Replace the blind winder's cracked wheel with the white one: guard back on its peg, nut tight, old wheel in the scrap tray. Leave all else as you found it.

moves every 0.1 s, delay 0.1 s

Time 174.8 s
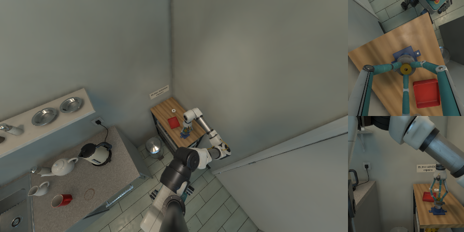C557 R532771378499600501405499532025t500481700i516509700m483510700e588712309

Rt500510496i490494495m512493495
R499499499500497500500
R499498499500478499500i490494496m511494496
R499498499500456499500
R499498500500439499500t500508498
R499498500500431500500
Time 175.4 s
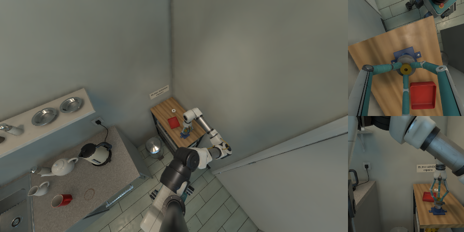C557 R532771378500600500401500515024t500482699i516510699m483509699e590709310

R499498499500428500500
R499498499500427500500e510478510
R499498499500427500500e504490505
R499498499500427500500e501496503
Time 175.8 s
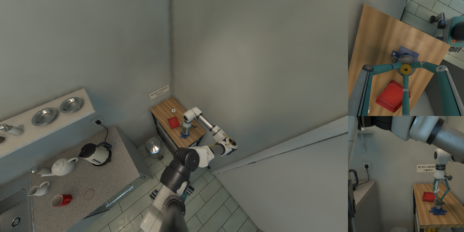C557 R532771378500600500418500442024t500482699i516509699m483509699e595699314

R499497499500426500500e500500501
R499498499500426500500e501498502
R499498499500426500500e500500501
R499498499500426500500e498503500
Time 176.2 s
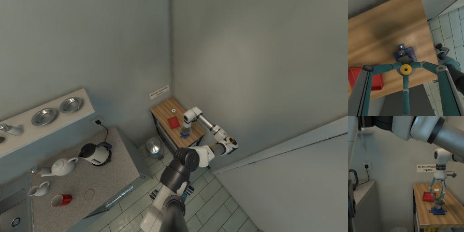C557 R532771378500600500484500401024t500482699i516509699m483509699e596698315

R499497498500426500500e499501500
R499498498501427500500e499501500
R499498498501427500500e499500501
R499497498501426500500t500510497i489492496m513494496e501497501
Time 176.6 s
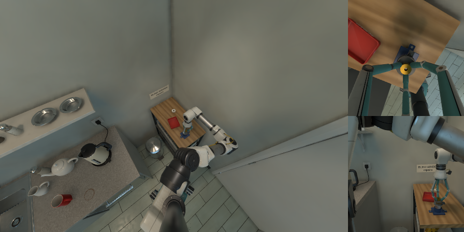C557 R532771378500600500560500420024t500481699i516509699m483509699e596698314

R499497498500426499500t500509498i491493497m511495497e500500501
R499497498500426499500t500510497i489492496m512495496e500498503
R499498499500426499500t500511497i487492496m513494496e499500502
R499498499500426500500t500512496i485491495m514492495e500500501
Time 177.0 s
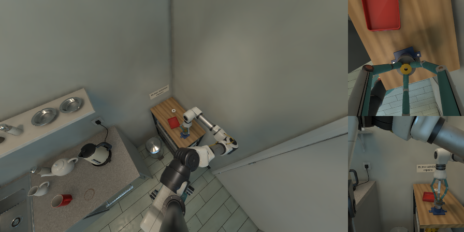C557 R532771377500600500599500487024t500481700i517509699m484509699e596698314

R500497499500426500500e499501500
R500497499500427500500t500509498i490494497m510494497e499502500
R500497499500427500500t500508498i490494496e499502500
R500497499500427500500t500510497i488493495m511494496e500499502
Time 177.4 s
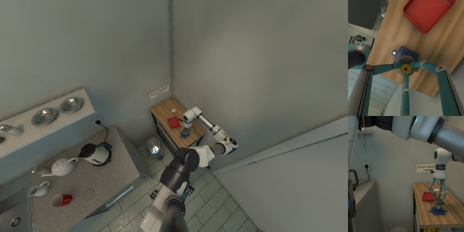C557 R532771378500600500578500563024t500482699i516509700m484509699e596698314

R500498499500426500500t500509497i490494496m510495496e499501501
R500498499500430499500t500510497i488493496m512494496e501495504
R499498499500448500500t500511497i487492495m513493495
Rt500512497i485491495m514492495
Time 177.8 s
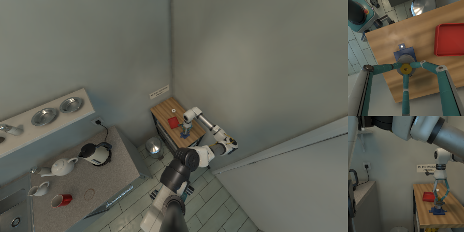C557 R532771378500600500510500599024t500482699i516509700m484509699e596698314

R499498499500487500500
Rt500508498i490493497m510494497
Ri490493496
hold
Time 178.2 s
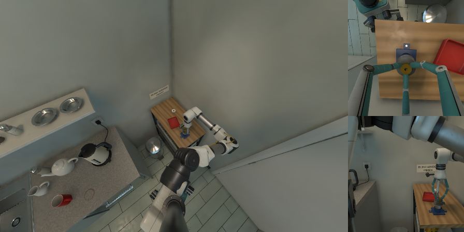C557 R532771378500600500484500599024t500482700i516509700m483509700e596697315

R500498499t500506498i493495497m508496497
Rt500502499i498498499m503499499
Rt500499500i501500500m499500500
Rt500499500i501501500m499501500
Rt500498500i501501500m498501500
Rt500498500i502501500m498501500
Rt500495500i504502500m496502500
Rm497502500
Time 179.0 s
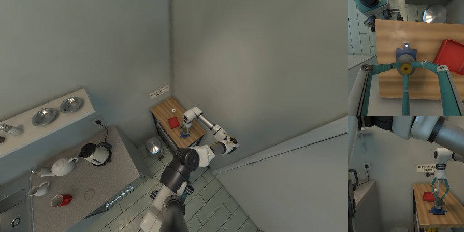C557 R532771378500600500484500599030t500479700i518511700m481511700e597696315

hold
hold
R499499499500504500500
R499499499500522500500
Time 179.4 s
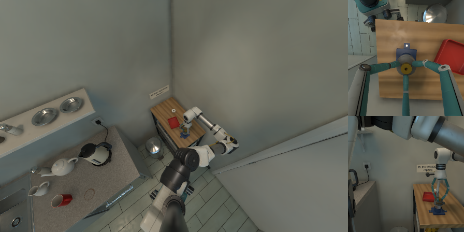C557 R532771378500600500484500599038t500475700i522513700m478512700e597696315

R499499499500544500500e490523492
R499498499500561500500
R499498499500570500500e481537486
R499499499500573500500
